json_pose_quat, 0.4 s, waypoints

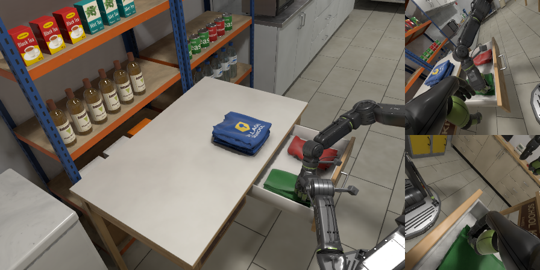R 416 -2 748, 2 -19 -98, -18 96 -19, 0, tips 15 45 122, 20 56 126, 4 53 124, -12 49 122, -28 51 109. L 371 133 913, 5 -7 -100, -47 88 -9, 40, tips 14 -20 125, 21 -75 125, 4 -74 125, -13 -75 122, -28 -77 110. Base. Camera 206 924 1872, 49 -59 -64, -82 -57 -10
{"right": {"position": [0.416, -0.002, 0.748], "rotation": [0.003, -0.092, 0.991, -0.095], "gripper": 0.000, "thumb": [0.015, 0.045, 0.122], "index": [0.020, 0.056, 0.126], "middle": [0.004, 0.053, 0.124], "ring": [-0.012, 0.049, 0.122], "little": [-0.028, 0.051, 0.109]}, "left": {"position": [0.371, 0.133, 0.913], "rotation": [0.013, -0.244, 0.969, -0.041], "gripper": 0.040, "thumb": [0.014, -0.020, 0.125], "index": [0.021, -0.075, 0.125], "middle": [0.004, -0.074, 0.125], "ring": [-0.013, -0.075, 0.122], "little": [-0.028, -0.077, 0.110]}, "base": [0.000, 0.000, 0.000]}

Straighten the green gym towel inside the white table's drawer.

{"right": {"position": [0.416, 0.002, 0.748], "rotation": [0.002, -0.093, 0.994, -0.064], "thumb": [0.016, 0.040, 0.122], "index": [0.021, 0.058, 0.125], "middle": [0.004, 0.061, 0.125], "ring": [-0.013, 0.063, 0.123], "little": [-0.029, 0.063, 0.110]}, "left": {"thumb": [0.015, -0.020, 0.125], "index": [0.021, -0.074, 0.126], "middle": [0.004, -0.075, 0.125], "ring": [-0.013, -0.074, 0.121], "little": [-0.028, -0.076, 0.109]}}
